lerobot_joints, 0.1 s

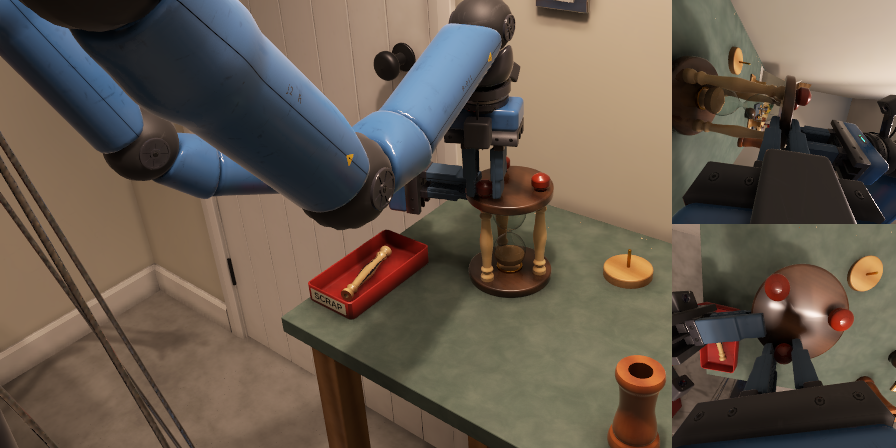R joints -19 32 74 0 -106 167, 590 -41 170, 0 0 -100, 53 -85 0, 24. L joints -2 18 51 101 -64 -24, 608 4 146, 45 -89 0, 0 0 100, 13. Torso joints 787. Base. Camera -96 -718 718, 46 72 -52, 79 -60 -12
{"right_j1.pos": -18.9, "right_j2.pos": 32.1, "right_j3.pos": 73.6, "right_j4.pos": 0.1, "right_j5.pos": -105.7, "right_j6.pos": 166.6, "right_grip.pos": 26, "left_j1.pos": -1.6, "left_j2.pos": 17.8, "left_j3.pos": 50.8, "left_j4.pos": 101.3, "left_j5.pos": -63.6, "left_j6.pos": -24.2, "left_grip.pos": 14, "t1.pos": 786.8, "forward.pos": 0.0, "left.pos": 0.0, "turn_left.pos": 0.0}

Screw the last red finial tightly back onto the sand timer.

{"right_j1.pos": -18.9, "right_j2.pos": 32.1, "right_j3.pos": 73.2, "right_j4.pos": 0.1, "right_j5.pos": -105.3, "right_j6.pos": 167.1, "right_grip.pos": 42, "left_j1.pos": -1.6, "left_j2.pos": 17.8, "left_j3.pos": 50.7, "left_j4.pos": 101.3, "left_j5.pos": -63.7, "left_j6.pos": -24.1, "left_grip.pos": 1, "t1.pos": 786.7, "forward.pos": 0.1, "left.pos": 0.1, "turn_left.pos": 0.0}
